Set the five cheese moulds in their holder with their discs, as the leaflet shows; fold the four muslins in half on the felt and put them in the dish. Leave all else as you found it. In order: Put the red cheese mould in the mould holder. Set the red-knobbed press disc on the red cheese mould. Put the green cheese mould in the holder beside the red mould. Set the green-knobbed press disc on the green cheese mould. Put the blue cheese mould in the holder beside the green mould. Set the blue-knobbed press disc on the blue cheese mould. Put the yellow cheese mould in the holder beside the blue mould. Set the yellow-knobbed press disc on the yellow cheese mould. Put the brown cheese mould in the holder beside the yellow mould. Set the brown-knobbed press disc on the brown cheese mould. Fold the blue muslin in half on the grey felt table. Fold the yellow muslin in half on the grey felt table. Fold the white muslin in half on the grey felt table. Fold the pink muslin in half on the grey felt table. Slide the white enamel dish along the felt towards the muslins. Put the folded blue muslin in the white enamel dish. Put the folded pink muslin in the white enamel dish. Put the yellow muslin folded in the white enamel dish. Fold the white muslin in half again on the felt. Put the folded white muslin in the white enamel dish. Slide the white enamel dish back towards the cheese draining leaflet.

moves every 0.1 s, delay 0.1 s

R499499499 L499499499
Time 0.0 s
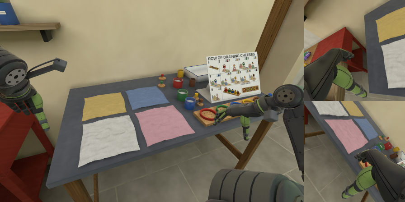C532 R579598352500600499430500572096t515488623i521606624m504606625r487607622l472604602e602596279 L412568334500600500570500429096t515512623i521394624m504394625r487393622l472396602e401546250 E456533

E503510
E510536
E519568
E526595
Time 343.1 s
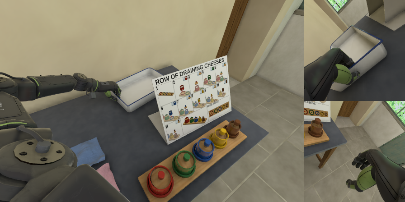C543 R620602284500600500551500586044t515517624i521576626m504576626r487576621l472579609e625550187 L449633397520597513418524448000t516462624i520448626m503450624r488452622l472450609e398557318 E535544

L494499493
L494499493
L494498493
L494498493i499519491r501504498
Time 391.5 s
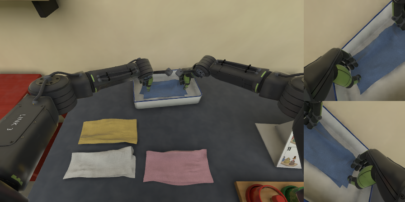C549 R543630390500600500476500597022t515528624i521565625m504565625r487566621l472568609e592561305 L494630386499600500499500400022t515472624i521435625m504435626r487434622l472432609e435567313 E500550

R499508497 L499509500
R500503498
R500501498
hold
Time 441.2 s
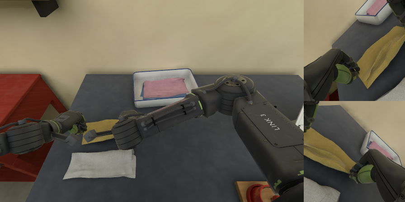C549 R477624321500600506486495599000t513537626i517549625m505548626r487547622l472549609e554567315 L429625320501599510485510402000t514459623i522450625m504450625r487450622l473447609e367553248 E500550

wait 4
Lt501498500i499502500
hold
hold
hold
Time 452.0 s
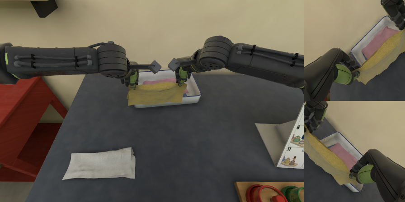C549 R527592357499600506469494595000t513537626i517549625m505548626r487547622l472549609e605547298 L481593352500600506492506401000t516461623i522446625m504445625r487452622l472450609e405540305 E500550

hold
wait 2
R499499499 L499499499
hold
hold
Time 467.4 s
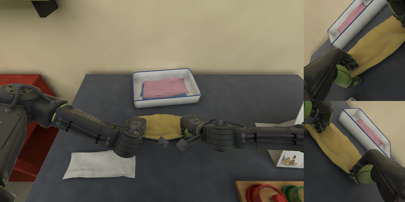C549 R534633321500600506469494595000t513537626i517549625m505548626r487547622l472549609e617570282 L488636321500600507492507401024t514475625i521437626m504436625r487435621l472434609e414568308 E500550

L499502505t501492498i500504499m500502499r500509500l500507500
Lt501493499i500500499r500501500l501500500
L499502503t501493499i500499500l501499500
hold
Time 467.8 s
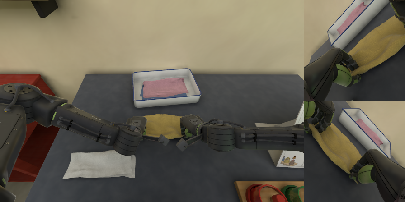C549 R534633321500600506469494595000t513537626i517549625m505548626r487547622l472549609e617570282 L488636322500600507492507401016t515470625i521441625m504439625r487442621l472439609e414568308 E500550

Lt501494499l500499500
hold
hold
Lt500495499
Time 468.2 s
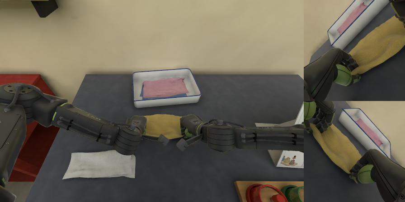C549 R534633321500600506469494595000t513537626i517549625m505548626r487547622l472549609e617570282 L488636322500600507492507401015t515468625i521438626m504439625r487438621l473436609e414568308 E500550

hold
Lt500496499
hold
Lt500498499
hold
Lt500498500i500502500l500501500
Lt500497501i500506500m500504501r500504500l500505500
L499501501
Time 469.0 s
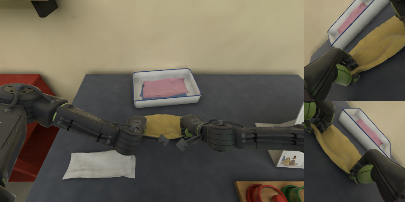C549 R534633321500600506469494595000t513537626i517549625m505548626r487547622l472549609e617570282 L488636322500600507492507401012t515466624i521439626m504439625r487438621l473437609e414568308 E500550

Lt500496500i500507499m500505500r500504500l500505500
L498502502t500494499i500507499m500507499r500504500l500505500e501497501
L498502502t500493499i500506500m500507499r500504500l500505500
L499502502i500505500m500506500r500504500l500505500
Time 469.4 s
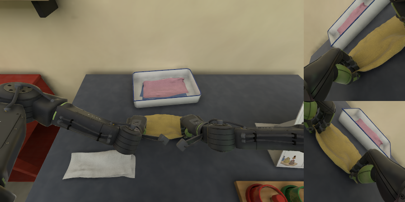C549 R534633321500600506469494595000t513537626i517549625m505548626r487547622l472549609e617570282 L488636323500600507492507401002t515464625i521447625m504446626r487444621l472444609e414567309 E500550

L499502501t500493500i500506499m500506500r500505500l500505500
L499502501t501492499m500507499r500505500l500505500
L498502501t501490497i499505498m501504498r500506500
L498503501t502481494i499509497m501506497
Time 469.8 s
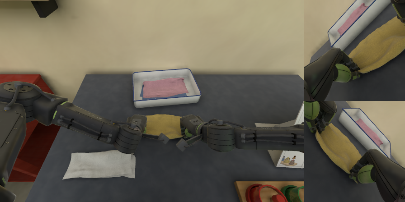C549 R534633321500600506469494595000t513537626i517549625m505548626r487547622l472549609e617570282 L489636324500600507492507401000t514465626i522450626m503449627r487449621l472450609e414567309 E500550

L498503501t503474491i498513495m501508496
Lt503473490i498514494
Lm501508496
hold
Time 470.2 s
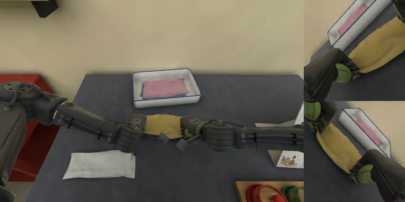C549 R534633321500600506469494595000t513537626i517549625m505548626r487547622l472549609e617570282 L489636324500600508492508401000t513463626i519449626m503449626r487453621l472451609e414567309 E500550

hold
R499497500 L498500498
R499495501 L498497498
R500492502 L498493498
R500490502 L498489499
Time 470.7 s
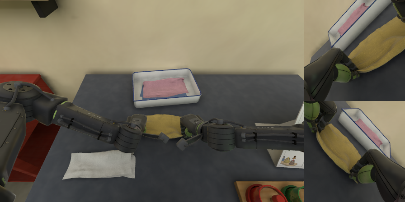C549 R534632322500600506469494595000t513537626i517549625m505548626r487547622l472549609e617570282 L489636324500600507492507401000t514463626i517449626m504449626r487453621l472451609e414566308 E500550

R499490503 L499487499
R499490504e500492504 L500487499
R500490505 L500488500499500500500
R500490505 L500488501
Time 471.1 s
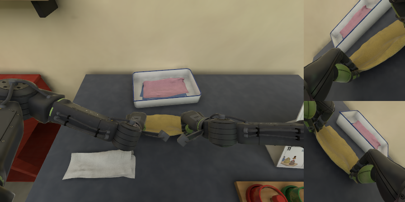C549 R534629323500600506469494595000t513537626i517549625m505548626r487547622l472549609e617567283 L488631324500600508492508401000t513463626i517449626m504449626r487453621l472451609e414564309 E500550

R500491505 L500487502
R500491505 L500488502
R500492504 L500491501499500500500e501492501
R499495503 L500493501e501493501
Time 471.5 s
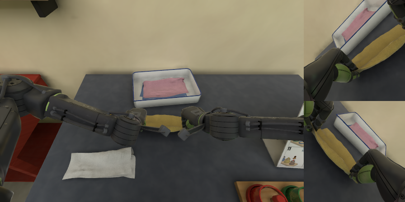C549 R535625326499600506469494595000t513537626i517549625m505548626r487547622l472549609e617565283 L489626325500600506492506401000t513463626i517449626m504449626r487453621l472451609e413561309 E500550

R499497502 Le501495501
hold
hold
hold
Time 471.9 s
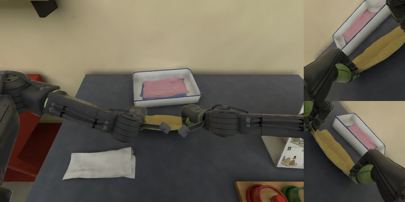C549 R535624327499600506469494595000t513537626i517549625m505548626r487547622l472549609e617564283 L489625325500600506492506400000t513463626i517449626m504449626r487453621l472451609e413559309 E500550

R500494501 L500494501
R500489504 L500488503
R500483508 L500483506
R501480511 L500479508
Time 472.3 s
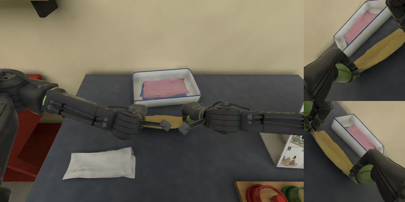C549 R535621328499600506469494595000t513537626i517549625m505548626r487547622l472549609e617563284 L489621326500600506492506400000t513463626i517449626m504449626r487453621l472451609e413558309 E500550

R501479512 L501478509
R501478513 L501478510
R502479513 L502480510
R503480513 L502479511
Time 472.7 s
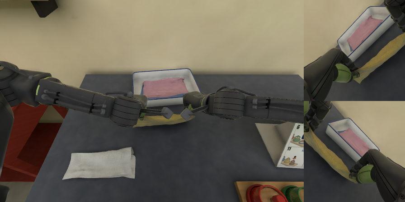C549 R536612334499600506469494595000t513537626i517549625m505548626r487547622l472549609e617558285 L490612331500600506492506400000t513463626i517449626m504449626r487453621l472451609e412552309 E500550

R503480514e499487503 L503480511e503485502
R503481515 L503481512
R504481515 L504481513
R505482515 L505482513
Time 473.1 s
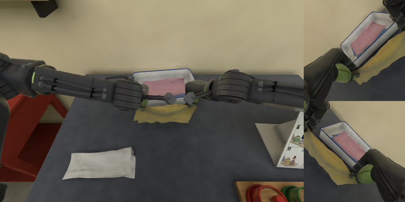C549 R537604340499600505469494595000t513537626i517549625m505548626r487547622l472549609e617553285 L491605336500600505492505400000t513463626i517449626m504449626r487453621l472451609e413547310 E500550

R505482516 L506482514
R505483516 L506483515
R506483517 L506483515
R507484517 L506484515501500500500
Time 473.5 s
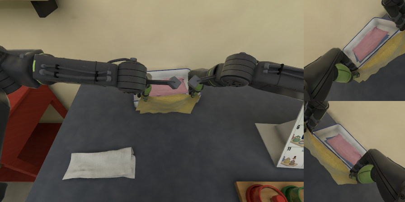C549 R540596348499600505469494595000t513537626i517549625m505548626r487547622l472549609e617550286 L494597343500600505492505400000t513463626i517449626m504449626r487453621l472451609e415543310 E500550

R506487514 L505487512
R504490510 L504491509
L502495504
R500497501
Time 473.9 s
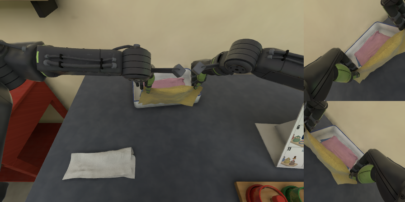C549 R542592353499600505469495595000t513537626i517549625m505548626r487547622l472549609e616548287 L496593348500600506492506400000t513463626i517449626m504449626r487453621l472451609e418541311 E500550

L499498499
R499499499
L499499499
hold
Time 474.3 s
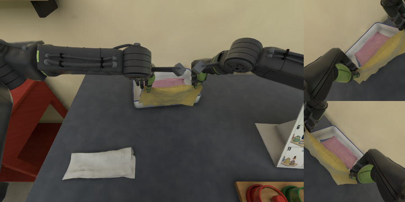C549 R542592354499600506469494595000t513537626i517549625m505548626r487547622l472549609e616548287 L496592348500600506492506401000t513463626i517449626m504449626r487453621l472451609e418541311 E500550

L499500499
hold
hold
hold
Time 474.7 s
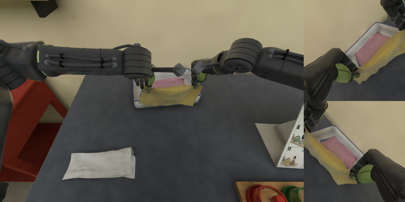C549 R542592354499600505469494595000t513537626i517549625m505548626r487547622l472549609e616548287 L496593348500600506492506401000t513463626i517449626m504449626r487453621l472451609e418541311 E500550

hold
R499498499
R500496502 L500497502
R501494506 L501494506
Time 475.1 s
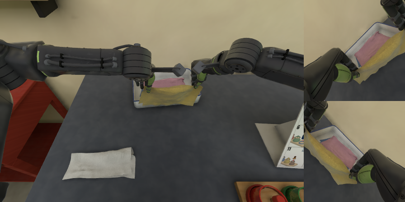C549 R542592354499600505469494595000t513537626i517549625m505548626r487547622l472549609e616548287 L496593348500600506492506401000t513463626i517449626m504449626r487453621l472451609e418541311 E500550

R502493511501500500500 L502492511e505494501
R502492514 L502492514501500500500
R502493516501500500500 L501494515
R501495516502500500500 L501496515501499500500
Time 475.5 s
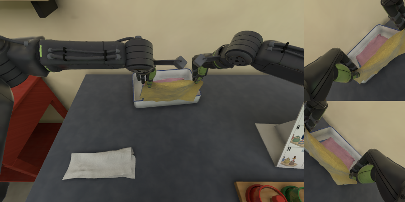C549 R543589359499600506469494595000t513537626i517549625m505548626r487547622l472549609e615548288 L497590354499600507492506401000t513463626i517449626m504449626r487453621l472451609e419539311 E500550

R499498516 L499498516502500500500
R497500517e491498509 L498500518e501502501
R496502518501500500500 L496503518501500499500
R496504517 L496504517
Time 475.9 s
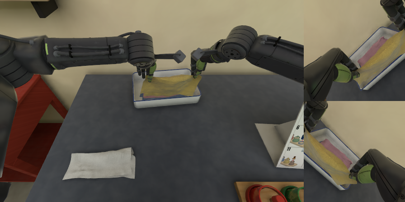C549 R543589367498600508469492595000t513537626i517549625m505548626r487547622l472549609e612548291 L497590362499600508492508401000t513463626i517449626m504449626r487453621l472451609e421540312 E500550

R498507513501500500500 L497506513501500500500
R498507509 L498507508
R499510504501500500500 L499511504501500500500
R499514502 L499514502
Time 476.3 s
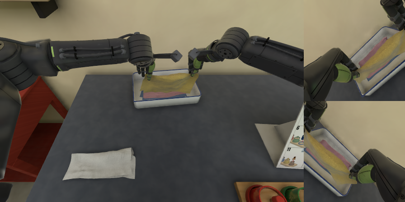C549 R543593372498600508469491595000t513537626i517549625m505548626r487547622l472549609e609549294 L497594367500600509492509401000t513463626i517449626m504449626r487453621l472451609e422542312 E500550

R498517502 L499517502
R498519502 L499519502
R498518503500500500500 L499518503
R499517504499500500500 L499517504499500500500e504506501
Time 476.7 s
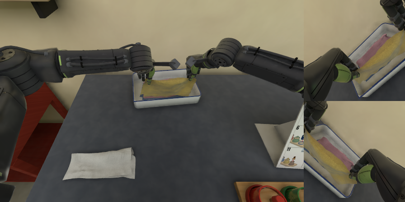C549 R542601374498600509469491595000t513537626i517549625m505548626r487547622l472549609e608553295 L496602368499600509492509401000t514463626i517449626m504449626r487453621l472451609e422547313 E500550

R499516505499500499500e493505506 L498516505
R499515506498500499500e492502507 L498514507498500500500
R497512508 L498513508
R497514508499500499500 L498515508498500500500
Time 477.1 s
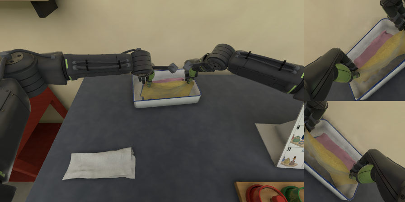C549 R542608377499600506469494595000t513537626i517549625m505548626r487547622l472549609e606554297 L496609371499600507492507401000t513463626i517449626m504449626r487453621l472451609e424549313 E500550

R498512510499500499500 L498512510
R498510511499500500500 L498510512499500500500
R498510513499500500500 L497510513
R497509514499500499500 L497510513499500500500
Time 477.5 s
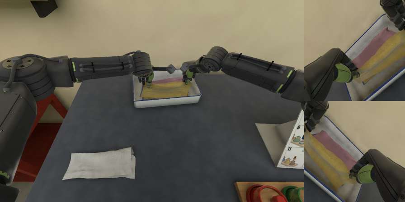C549 R541613382499600504469496595000t513537626i517549625m505548626r487547622l472549609e602557300 L495614376499600504492504400000t513463626i517449626m504449626r487453621l472451609e426552314 E500550

R497509514499500499500 L497509514
R497509514 L498509514499500499500
R498509514499500500500 L498509513
R497508513 L498508513499500500500
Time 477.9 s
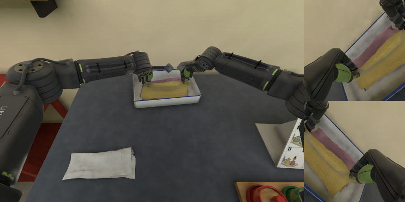C549 R541618388500600502469498595000t513537626i517549625m505548626r487547622l472549609e596559303 L495619383499600502492502400000t513463626i517449626m504449626r487453621l472451609e429556314 E500550

R497508513 L497509514
R498509514500500499500 L497509514
R498509513 L498509513500500500500
R497509513 L498509513
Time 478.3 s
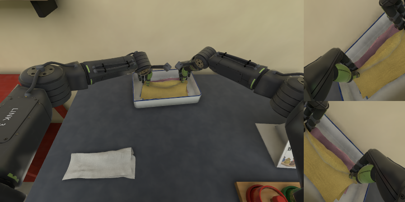C549 R540622394501600501468499595000t513537626i517549625m505548626r487547622l472549609e589562307 L494623389499600501492501400000t513463626i517449626m504449626r487453621l472451609e434559314 E500550

R498510513 L498510512
R498509512 L498509512
R498507509 L498508509
R498505506 L498505506
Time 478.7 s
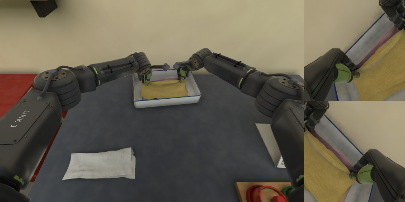C549 R539627400500600501468499595000t513537626i517549625m505548626r487547622l472549609e582565309 L493628395499600501492501400000t513463626i517449626m504449626r487453621l472451609e440562314 E500550

R499502502 L498502503
hold
hold
L500498498
hold
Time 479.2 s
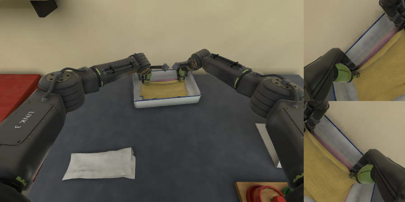C549 R539628401501600501468499595000t513537626i517549625m505548626r487547622l472549609e579566310 L493630396499600501492501400000t513463626i517449626m504449626r487453621l472451609e442564314 E500550

hold
R499498499
L500497498
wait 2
L499499499
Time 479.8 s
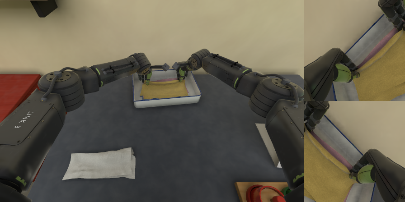C549 R539628402501600501469499595000t513537626i517549625m505548626r487547622l472549609e579566310 L493629396499600501492501400000t513463626i517449626m504449626r487453621l472451609e442563314 E500550

hold
L499500498
R499499499 L499501498501500500500
R499501499 L499503499503500500500
R499502499 L499505499505500499500
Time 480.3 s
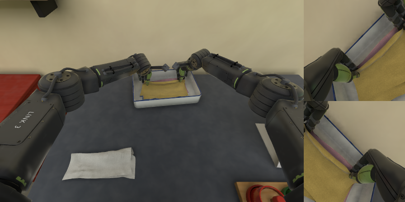C549 R539628402501600501468499595000t513537626i517549625m505548626r487547622l472549609e579566310 L493630396499600502492502400000t513463626i517449626m504449626r487453621l472451609e442564314 E500550

R500501499 L499505498505500499500e497502500
R499500499 L499504498504500499500
R499500499 L499501499503500500500
hold
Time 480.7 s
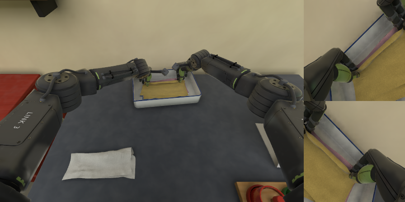C549 R539629402501600501468499595000t513537626i517549625m505548626r487547622l472549609e578567310 L493632397500600509492509401000t514463626i517449626m504449626r487453621l472451609e440564314 E500550

L500500498
hold
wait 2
R500498499t504526490 L500499498t504475490
R500498500t503519493i503493497m499499497r500504500l499504500 L500499497501500500500t503483493i503508497m500502497r500495501l499496501
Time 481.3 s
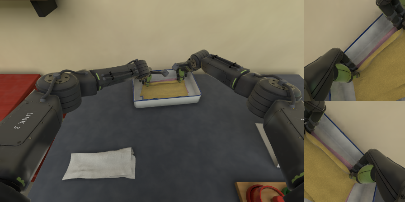C549 R539630402501600501468499595000t513537626i517549625m505548626r487547622l472549609e578567310 L493632396500600509492509401000t514463626i517449626m504449626r487453621l472451609e440565314 E500550

Rt502505497i503505501m499509500r500507500l499508500 L501500496t502498497i503497499m500491499r499486501l499490501
R499499500t502495498i502511501m499514500r500511500l499515501 L501500496t501509499i503487501m500490498r499484500l500484500
Rt502493499i501515501m500513500r500513501l500511500 L501500496501500499500t501511500i502484500m500487500r501489500
R499498500i501514499r501509500 L501500496t500511501m500490501r501492500l501494499
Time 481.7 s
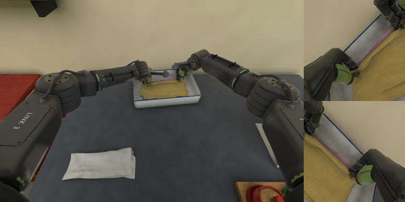C549 R539630403501600501469499595001t514538624i520552626m504555625r487554621l471557610e577567311 L494633396500599510492510401004t515463624i520445625m504443625r487441622l471442610e439565314 E500550

Ri501507499l501504499 L500500496501500500500t500505500i501495499m500494501l501494500
R499498500t500499500i500501499r500502500 L500499496t500501500m500498500
Ri500499500 L500499497501500500500
R499499499 L501499497
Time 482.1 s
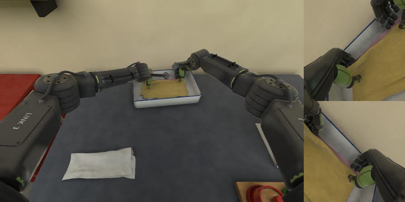C549 R539630403501600501468499595018t515531624i521564625m504563625r488563622l472565609e576567311 L494633394500599512492512401025t515473624i521434625m504433625r487434622l473432610e438565314 E500550

R499499499 L501500497501499500500
L500499498
hold
hold
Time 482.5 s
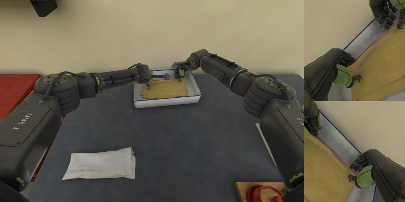C549 R538630404500600501468499595018t515531624i521563625m504563625r487563622l472566609e575567311 L495633394500599513493513401024t515473625i521434625m504434625r487434622l473431610e438565314 E500550

R500495498 L499499499499500500500
R500492498 L499500499498500500500
R500489498 L500500499496501500500
R499487498 L500501500495501500500
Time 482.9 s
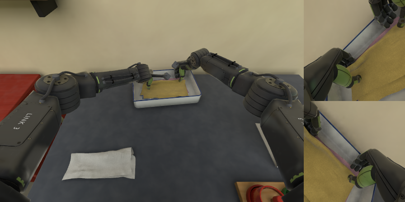C549 R539628404501600501468499595018t515531624i521563625m504563625r487563622l472566609e576566311 L495634394500599511493511401024t515473625i521434625m504434625r487434622l473431610e439565314 E500550

R499488498e499493502 L500501500495500500500
R499491498e498493503
L499500499499500500500
hold
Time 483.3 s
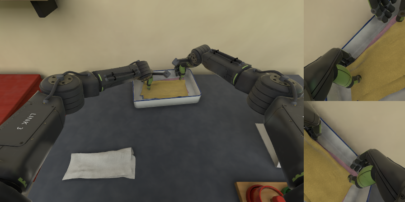C549 R538624404501600501468499595018t515531624i521563625m504563625r487563622l472566609e577563311 L495635394500600505492505400024t515473625i521434625m504433625r487434622l473431610e441566314 E500550

L499499498
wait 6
L499500499t500501499
hold
L499499498
